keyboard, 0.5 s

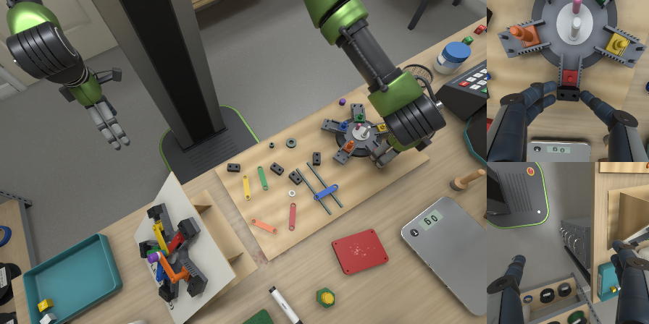R -363 534 361, 15 96 -25, 47 -29 -83, 126, tips 0 -75 146, 12 74 147, -12 74 147. L 321 642 303, -3 100 1, 87 2 49, 35, tips 0 27 146, 12 -25 147, -12 -26 147. Base. Camera 697, -7 90 42, 100 8 0

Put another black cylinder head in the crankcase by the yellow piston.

L> a1 r13 z3
